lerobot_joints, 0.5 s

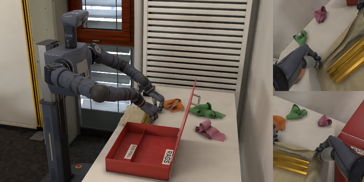R joints 86 20 -109 99 -140 51 -73, 549 48 863, -2 35 -94, 100 5 -1, 0, tips 15 41 125, 22 50 126, 4 49 126, -12 47 122, -28 49 109. L joints 33 56 -53 113 28 -62 52, 527 256 816, 5 0 -100, -100 5 -5, 0, tips 14 -40 126, 21 -52 126, 3 -49 126, -13 -47 122, -28 -48 109. Torso joints 679. Base. Camera 1031 -1624 1747, -31 87 -38, 94 33 0
{"right_j1.pos": 85.6, "right_j2.pos": 20.4, "right_j3.pos": -109.3, "right_j4.pos": 99.3, "right_j5.pos": -140.4, "right_j6.pos": 51.2, "right_j7.pos": -73.1, "right_grip.pos": 0, "right_thumb_x.pos": 15.0, "right_thumb_y.pos": 40.5, "right_thumb_z.pos": 125.3, "right_index_x.pos": 21.8, "right_index_y.pos": 50.4, "right_index_z.pos": 125.7, "right_middle_x.pos": 4.2, "right_middle_y.pos": 49.5, "right_middle_z.pos": 126.0, "right_ring_x.pos": -12.5, "right_ring_y.pos": 47.3, "right_ring_z.pos": 121.8, "right_little_x.pos": -28.0, "right_little_y.pos": 49.1, "right_little_z.pos": 109.2, "left_j1.pos": 33.5, "left_j2.pos": 56.0, "left_j3.pos": -52.6, "left_j4.pos": 112.7, "left_j5.pos": 28.4, "left_j6.pos": -61.8, "left_j7.pos": 52.1, "left_grip.pos": 0, "left_thumb_x.pos": 13.9, "left_thumb_y.pos": -40.0, "left_thumb_z.pos": 126.2, "left_index_x.pos": 21.2, "left_index_y.pos": -51.8, "left_index_z.pos": 126.1, "left_middle_x.pos": 2.9, "left_middle_y.pos": -49.3, "left_middle_z.pos": 126.3, "left_ring_x.pos": -12.9, "left_ring_y.pos": -46.9, "left_ring_z.pos": 122.1, "left_little_x.pos": -27.6, "left_little_y.pos": -48.4, "left_little_z.pos": 109.3, "t1.pos": 679.5, "forward.pos": 0.0, "left.pos": 0.0, "turn_left.pos": 0.0}

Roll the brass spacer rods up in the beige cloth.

{"right_j1.pos": 87.2, "right_j2.pos": 18.5, "right_j3.pos": -110.1, "right_j4.pos": 99.0, "right_j5.pos": -138.2, "right_j6.pos": 54.5, "right_j7.pos": -74.6, "right_grip.pos": 0, "right_thumb_x.pos": 16.0, "right_thumb_y.pos": 55.0, "right_thumb_z.pos": 119.9, "right_index_x.pos": 20.6, "right_index_y.pos": 42.8, "right_index_z.pos": 123.0, "right_middle_x.pos": 4.5, "right_middle_y.pos": 45.5, "right_middle_z.pos": 124.2, "right_ring_x.pos": -12.5, "right_ring_y.pos": 47.2, "right_ring_z.pos": 121.8, "right_little_x.pos": -27.9, "right_little_y.pos": 49.0, "right_little_z.pos": 109.2, "left_j1.pos": 34.8, "left_j2.pos": 57.3, "left_j3.pos": -51.4, "left_j4.pos": 112.7, "left_j5.pos": 34.3, "left_j6.pos": -61.0, "left_j7.pos": 50.2, "left_grip.pos": 0, "left_thumb_x.pos": 16.6, "left_thumb_y.pos": -59.3, "left_thumb_z.pos": 120.3, "left_index_x.pos": 20.0, "left_index_y.pos": -41.4, "left_index_z.pos": 122.1, "left_middle_x.pos": 4.0, "left_middle_y.pos": -44.1, "left_middle_z.pos": 123.7, "left_ring_x.pos": -12.8, "left_ring_y.pos": -47.3, "left_ring_z.pos": 122.1, "left_little_x.pos": -27.5, "left_little_y.pos": -49.2, "left_little_z.pos": 109.3, "t1.pos": 679.5, "forward.pos": 0.0, "left.pos": 0.0, "turn_left.pos": 0.0}
